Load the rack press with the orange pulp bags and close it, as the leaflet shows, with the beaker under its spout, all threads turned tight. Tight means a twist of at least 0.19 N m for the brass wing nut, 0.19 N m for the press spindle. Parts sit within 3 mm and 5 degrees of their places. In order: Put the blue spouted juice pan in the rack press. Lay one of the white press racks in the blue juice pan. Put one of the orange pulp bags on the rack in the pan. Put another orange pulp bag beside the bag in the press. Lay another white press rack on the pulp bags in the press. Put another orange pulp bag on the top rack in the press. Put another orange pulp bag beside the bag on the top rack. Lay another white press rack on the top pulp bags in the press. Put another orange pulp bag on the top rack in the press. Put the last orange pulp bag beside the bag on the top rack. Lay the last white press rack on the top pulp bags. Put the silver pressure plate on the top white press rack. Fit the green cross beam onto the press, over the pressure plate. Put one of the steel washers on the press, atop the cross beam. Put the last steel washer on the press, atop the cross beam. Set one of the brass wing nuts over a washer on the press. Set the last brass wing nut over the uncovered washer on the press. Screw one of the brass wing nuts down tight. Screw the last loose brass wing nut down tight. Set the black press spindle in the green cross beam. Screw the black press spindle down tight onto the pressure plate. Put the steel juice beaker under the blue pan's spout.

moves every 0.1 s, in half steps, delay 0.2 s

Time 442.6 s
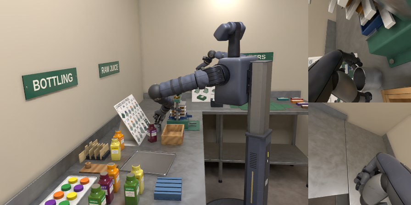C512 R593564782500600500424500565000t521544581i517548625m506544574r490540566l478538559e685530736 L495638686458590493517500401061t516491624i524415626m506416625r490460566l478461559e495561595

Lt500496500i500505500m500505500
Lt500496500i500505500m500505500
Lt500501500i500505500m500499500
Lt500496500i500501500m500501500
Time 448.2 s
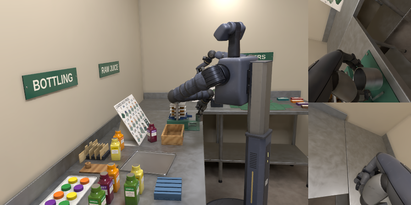C512 R593564782500600500424500565000t521544581i517548625m506544574r490540566l478538559e685530735 L577628705458591508482500402049t515486624i524422625m506423625r490457556l478458551e525576634

hold
L496512499e502516492
L489534501502500501500e506538479
L480540502e506546468
L474530504e502542467
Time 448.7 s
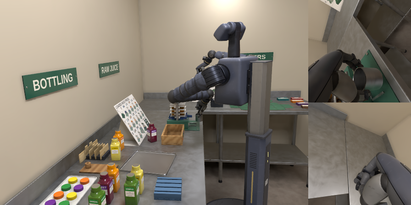C512 R593564782500600500424500565000t521544581i517548625m506544574r490540566l478538559e685530735 L577629705458591508482500402049t515486624i524422625m506423625r490457556l478458551e525577633

L469516505502500501500e496526474
L469506505
L471500506
L476500503
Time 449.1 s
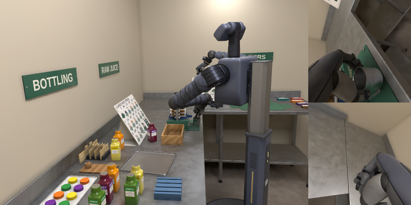C512 R593564782500600500424500565000t521544581i517548625m506544574r490540566l478538559e685530735 L571636706458590509482501402049t515486624i524422625m506423625r490457556l478458551e524585626

L483502501
L489506501
L496506501
hold
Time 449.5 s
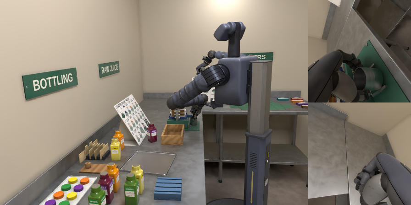C512 R593564782500600500424500565000t521544581i517548625m506544574r490540566l478538559e685530735 L566636707458590509482501402049t515486624i524422625m506423625r490457556l478458551e522585625

L500500500
hold
Lt500483498i500509499
Lt500492499i500504499m500504499
Lt500501500i499500500m500499500
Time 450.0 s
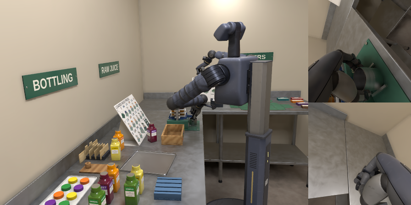C512 R593564782500600500424500565000t521544581i517548625m506544574r490540566l478538559e685530735 L566637707458590509482501402049t515486624i524422625m506423625r490457556l478458551e522585625

Lt500502500i499498500m500498500
Lt500502500i500497500m500497500
Lt500503500i500496500m500496500
Lt500508500i500492500m500491500r500501502l500501502
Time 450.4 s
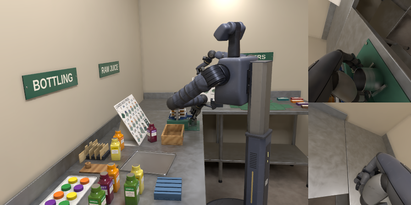C512 R593564782500600500424500565000t521544581i517548625m506544574r490540566l478538559e685530735 L566637707458590509482501402053t515488624i523420625m506421625r490457556l478458551e522585625

Li500491500m500490500r500501504l500501503
Lr500503505l501503504
Lr500501506l501501505
hold
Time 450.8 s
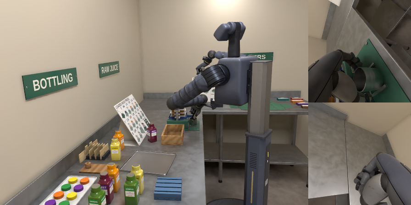C512 R593564782500600500424500565000t521544581i517548625m506544574r490540566l478538559e685530735 L566637707458590509482501402070t514496624i524411625m506411625r490459560l478460554e522585625

L507482498r500500504l500500503
L520456496
L531434493r500500502l500500502
L538424493
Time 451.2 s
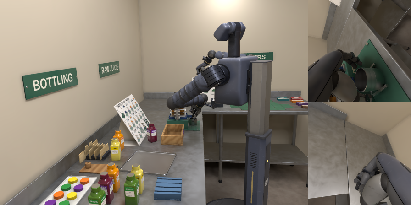C512 R593564782500600500424500565000t521544581i517548625m506544574r490540566l478538559e685530735 L567634707458590509482501402072t514497624i524410625m506410625r490460564l478461558e522585625

L540418493
L540416491
L540414491
L538414493
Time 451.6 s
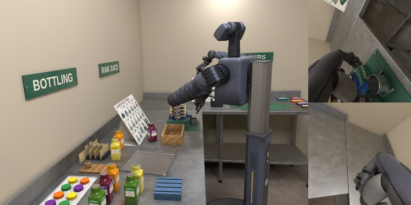C512 R593564782500600500424500565000t521544581i517548625m506544574r490540566l478538559e685530735 L576615705458590509482501402072t514497624i524410625m506410625r490459566l478461559e525579632

L529438494e515464534
L514472496
hold
hold
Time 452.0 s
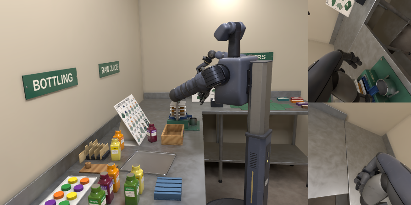C512 R593564782500600500424500565000t521544581i517548625m506544574r490540566l478538559e685530735 L582602704458590509482501402072t514497624i524410625m506410625r490459566l478461559e528573638

hold
hold
hold
hold
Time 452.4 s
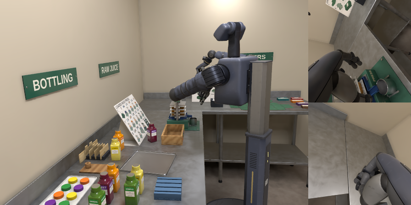C512 R593564782500600500424500565000t521544581i517548625m506544574r490540566l478538559e685530735 L582603704458590509482501402072t514497624i524410625m506410625r490459566l478461559e528573638

hold
hold
hold
hold
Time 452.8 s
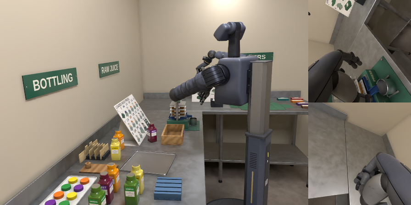C512 R593564782500600500424500565000t521544581i517548625m506544574r490540566l478538559e685530735 L582603704458590509482501402072t514497624i524410625m506410625r490459566l478461559e528573638

hold
hold
hold
hold
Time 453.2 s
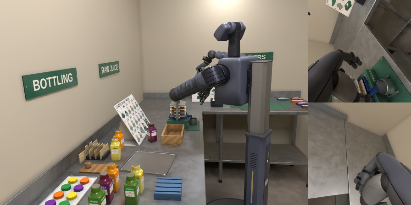C512 R593564782500600500424500565000t521544581i517548625m506544574r490540566l478538559e685530735 L582603704458590509482501402072t514497624i524410625m506410625r490459566l478461559e528573638

done
